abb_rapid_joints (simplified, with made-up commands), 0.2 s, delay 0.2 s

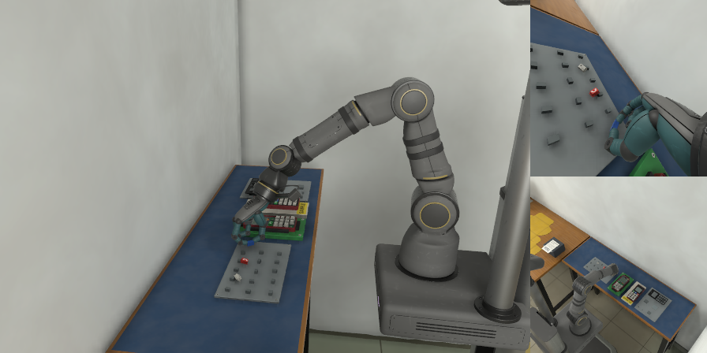R joints 8 10 11 115 42 30 -56, 485 99 14, -7 11 -99, 87 49 -1, 5, tips 15 26 90, 16 49 92, 5 37 58. Torso joints 400. Base. Camera 277 1026 538, 17 -92 -35, -98 -18 0
MoveAbsJ [7.8,10.4,10.9,115.2,41.5,30.2,-56.1], v10, fine, tool0;
g_MoveTo 4.7;
Set_thumb [14.8,25.5,90.4];
Set_index [15.7,49.1,92.4];
Set_middle [5.2,36.6,57.6];
Set_torso [400.1];
Set_base [0.0,0.0,0.0];

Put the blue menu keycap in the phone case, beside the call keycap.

MoveAbsJ [-14.8,4.9,-0.4,121.7,-16.9,14.6,-5.3], v500, fine, tool0;
g_MoveTo 1.0;
Set_thumb [14.8,27.5,89.4];
Set_index [16.1,46.5,91.3];
Set_middle [5.2,36.6,57.5];
